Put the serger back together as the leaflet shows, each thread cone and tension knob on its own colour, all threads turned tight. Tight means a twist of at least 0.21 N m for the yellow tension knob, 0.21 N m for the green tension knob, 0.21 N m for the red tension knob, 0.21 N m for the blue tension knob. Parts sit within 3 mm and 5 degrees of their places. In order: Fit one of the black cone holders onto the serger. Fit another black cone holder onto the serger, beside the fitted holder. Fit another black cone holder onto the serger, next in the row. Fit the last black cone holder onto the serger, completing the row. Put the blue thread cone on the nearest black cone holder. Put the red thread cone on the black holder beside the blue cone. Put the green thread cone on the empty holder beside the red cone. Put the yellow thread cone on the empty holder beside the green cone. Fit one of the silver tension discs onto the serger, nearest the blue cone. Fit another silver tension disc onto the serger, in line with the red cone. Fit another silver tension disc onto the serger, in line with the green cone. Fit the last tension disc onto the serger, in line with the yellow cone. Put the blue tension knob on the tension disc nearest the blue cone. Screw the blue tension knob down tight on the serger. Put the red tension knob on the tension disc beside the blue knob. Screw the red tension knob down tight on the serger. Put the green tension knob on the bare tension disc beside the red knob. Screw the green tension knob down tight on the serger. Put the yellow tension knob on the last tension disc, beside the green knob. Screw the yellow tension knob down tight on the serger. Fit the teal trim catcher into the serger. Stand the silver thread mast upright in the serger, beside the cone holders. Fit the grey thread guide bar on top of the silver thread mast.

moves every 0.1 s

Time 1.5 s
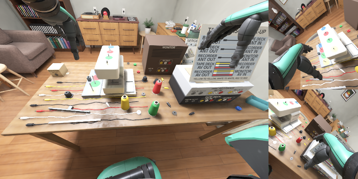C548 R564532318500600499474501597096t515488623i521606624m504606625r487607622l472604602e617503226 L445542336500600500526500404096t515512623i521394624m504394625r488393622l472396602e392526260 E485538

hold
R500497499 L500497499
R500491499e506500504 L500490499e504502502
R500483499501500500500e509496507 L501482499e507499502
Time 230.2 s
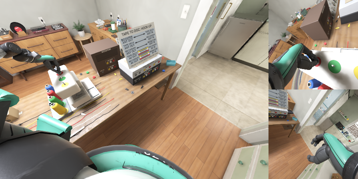C551 R615525265505599513534487593044t516517625i524576625m506576625r490540566l479539559e606528165 L364597371500600500483500401000t515462625i523451625m506447625r490460566l479461559e374534267 E520548

Ll501500497
Li499503499m499503498r500500497
Lt500492497l501500499
Lt500498500i500499500m500501500r500500501l499500500
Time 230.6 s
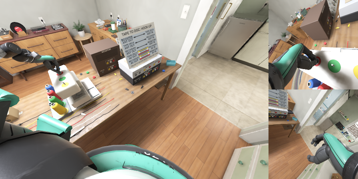C551 R615525265505599513534487593044t516517625i524576625m506576625r490540566l479539559e606528166 L364597371500600500483500401000t516460624i522454624m506448624r490460563l479461556e374534267 E520548

Lt500501500m501499501l499500501
Lt500502500i501498500m501498501
Lt500502499i501497500m500497500
Lt500502500i500496501m500496500
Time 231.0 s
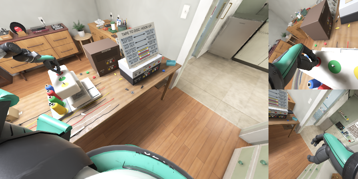C551 R615525265505599512534487593044t516517625i524576625m506576625r490540566l479539559e606528165 L364597371500600500483500401000t516464624i523452624m506446625r490460564l478461557e374534267 E520548

Lt500505500i500491501m500494500
Lt500512500i501484501m500489500r500500501l501500501
Lt500515500i500484501m500485501l501500502
Lt500510500i501485501r500500501
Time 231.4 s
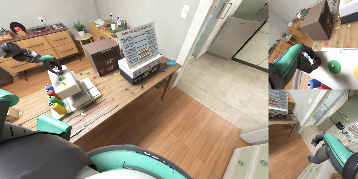C551 R615525265505599512534487593044t516517625i524576625m506576625r490540566l479539559e606528165 L364597371500600500483500401028t515477624i523435625m507432625r490460565l479461559e374534267 E520548

Lr500500501
Li500495500
hold
hold
L500499500
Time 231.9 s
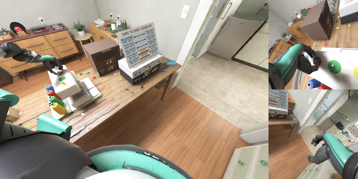C551 R615525265505599512534487593044t516517625i524576625m506576625r490540566l479539559e606528165 L364597371500600500483500401036t516479624i523428625m507429626r490460566l479461559e374534267 E520548

L500496500
L500491500
L500485500
L500482499
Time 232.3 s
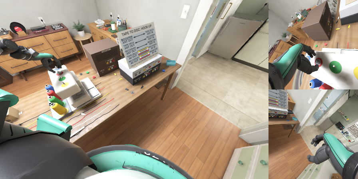C551 R615525265505599512534487593044t516517625i524576625m506576625r490540566l479539559e606528165 L364593371500600500483500401036t516479624i523428625m507429626r490460566l479461559e374534267 E520548

L500483499499500500500
L500488500
L501494501
L500498500
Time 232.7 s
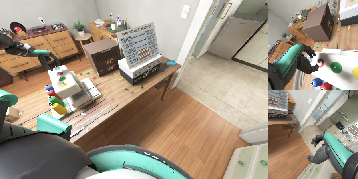C551 R615525265505599512534487593044t516517625i524576625m506576625r490540566l479539559e606528165 L364588371500600500483500401036t516479624i523428625m507429626r490460566l479461559e374533266 E520548

L500499500
hold
L502500500t499502500i500498500m500497500
L509500500500501500500t499503500i500496500m500496500
L518500500500502500500
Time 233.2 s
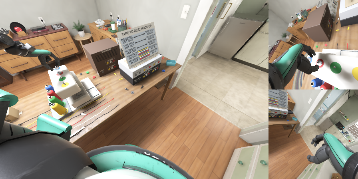C551 R615525265505599512534487593044t516517625i524576625m506576625r490540566l479539559e606528165 L366588371500600500482500402039t515480624i523426626m507426626r490460566l479461559e374533266 E520548

L531500500500504500500t500502500
L542500500500505500500
L550499500500506500500
L554499500500506500500
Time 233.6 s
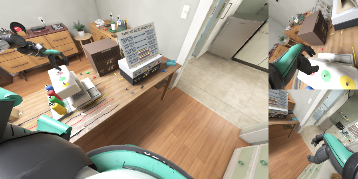C551 R615525265505599512534487593044t516517625i524576625m506576625r490540566l479539559e606528165 L379588371500600500477500403043t515482624i523424626m507425626r490460566l479461559e374533265 E520548

L555500500500507500500e500502506
L555501500500507500500e502503508
L555499501500506499500
L555500500500506499500
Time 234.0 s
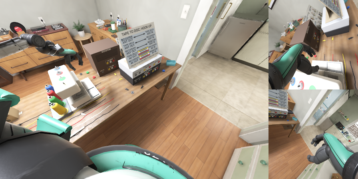C551 R615525265505599512534487593044t516517625i524576625m506576625r490540566l479539559e606528165 L405588371500600500467500406043t515482624i523424626m507425626r490460566l479461559e375533268 E520548

L555500500500507500500
L555500500500507500500
L555499500500506500500
L555500500500506500500
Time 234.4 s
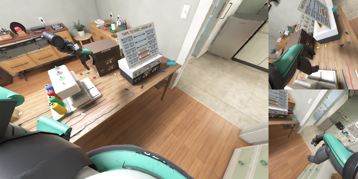C551 R615525265505599512534487593044t516517625i524576625m506576625r490540566l479539559e606528165 L429588371500600500458500409043t515482624i523424626m507425626r490460566l479461559e377533277 E520548

L554500500500506500500
L554500500500507500500
L554500500500507500500
L553503500500506500500e518500529
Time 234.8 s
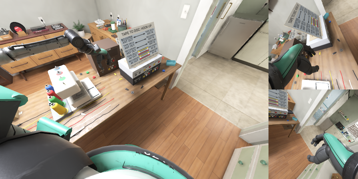C551 R615525265505599512534487593044t516517625i524576625m506576625r490540566l479539559e606528165 L452588371499600500449499414043t515482624i523424626m507425626r490460566l479461559e383533288 E520548

L549511501500505499500e520498529
L544520501500505499500e520500526
Re499499499 L538532500500505500500e520507523
L534540500501504500500
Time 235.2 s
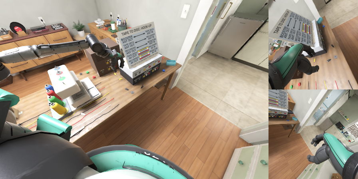C551 R615525265505599512534487593044t516517625i524576625m506576625r490540566l479539559e606528165 L471596371499600499443499418043t515482624i523424626m507425626r490460566l479461559e392534300 E520548

L532543500501503500500
L530545500500503500500
L529543500500503499500
L527540501501503499500
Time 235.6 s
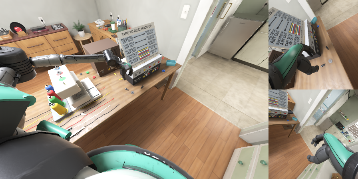C551 R615525265505599512534487593044t516517625i524576625m506576625r490540566l479539559e606527165 L484615371500600499439499421043t515482624i523424626m507425626r490460566l479461559e402541308 E520548

L521531501501503500500
L514520500
L506510500
hold
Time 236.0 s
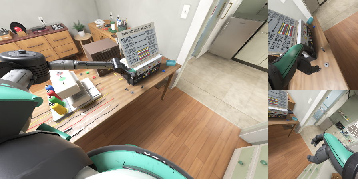C551 R615525265505599512534487593044t516517625i524576625m506576625r490540566l479539559e606527165 L491624371499600499437499423043t515482624i523424626m507425626r490460566l479461559e408545311 E520548

hold
hold
hold
hold
L500505499
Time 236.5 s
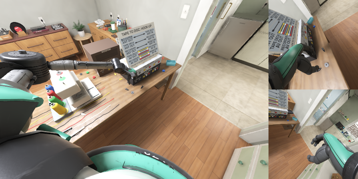C551 R615525265505599512534487593044t516517625i524576625m506576625r490540566l479539559e606527165 L491625371500600500437500423043t515482624i523424626m507425626r490460566l479461559e408545311 E520548

L500512499
L500521499e506506502
L500527499e507508502
L500529500e508511502
